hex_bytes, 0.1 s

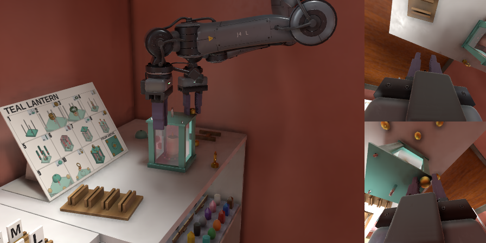R 37 336 1214, 0 100 0, 92 0 39, 32. L -57 279 883, 0 100 0, 19 0 98, 24. Base. Camera 522, 0 30 96, 100 0 0

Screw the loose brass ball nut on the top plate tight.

80080180080C7FB537A8C800800800800800800BF4800800800
